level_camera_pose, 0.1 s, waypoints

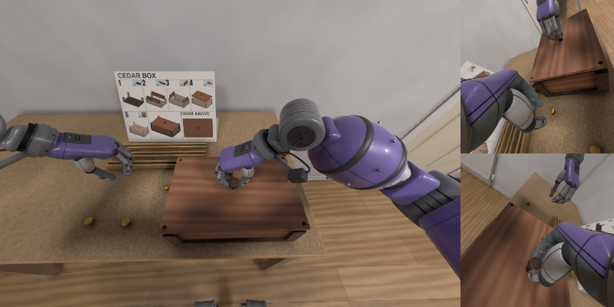R 10 358 213, -2 100 3, -99 -2 13, 21, tips 15 29 124, 22 66 125, 4 65 125, -12 59 121. L -292 335 225, 0 100 0, -85 0 -53, 18, tips 15 -30 124, 21 -63 125, 4 -63 125, -13 -64 122. Base. Head 0 49. Camera 521, 0 75 66, 100 0 0
R502589303498600503401498513021t500500500i500500500m500500500r500500500 L427584306500600500415500447018t500500500i500500500m500500500r500500500 B500500500 E500500

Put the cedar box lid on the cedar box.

R502590303498600503401498513007t502521493i498487496m500492497 Lt500501500i500499500m500499500 B499500500 E501500
